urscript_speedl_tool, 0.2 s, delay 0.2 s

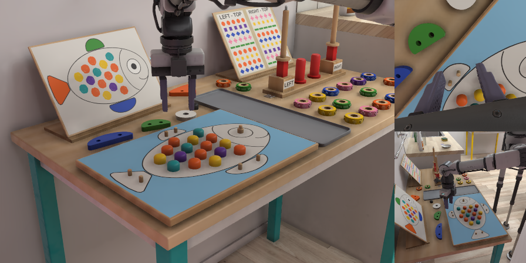R -45 357 978, 0 100 0, 99 0 12, 47. Base. Camera 1200, 0 40 92, 100 1 0

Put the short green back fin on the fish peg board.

speedl(in_tool([0.059, -0.027, 0.000, 0.01, -0.02, -1.50]), a=5)
rq_move(146)
set_base([0.000, 0.000, 0.00])
